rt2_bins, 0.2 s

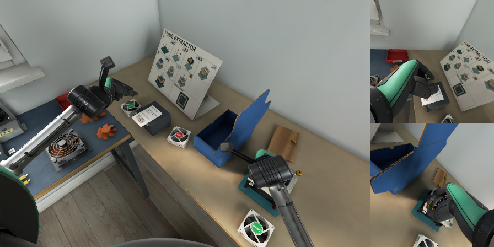R 388 -120 116, -1 1 -100, 93 -36 -1, 9, tips 14 33 124, 24 56 125, 6 60 125, -10 44 55, -22 42 51. L 523 334 247, 65 -41 -64, -54 -84 0, 8, tips 15 -31 124, 15 -63 125, 7 -44 75, -10 -40 66, -21 -39 60. Base. Head 15 48. Camera 81 21 651, 64 17 -75, 26 -97 0

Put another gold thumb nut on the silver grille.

0 128 127 128 128 127 62 255 128 128 128 128 128 128 128 128 128 128 128 128 128 128 128 128 128 128 128 128 128 234 128 128 128 128 128 128 128 128 128 128 128 128 128 128 128 128 128 128 128 128
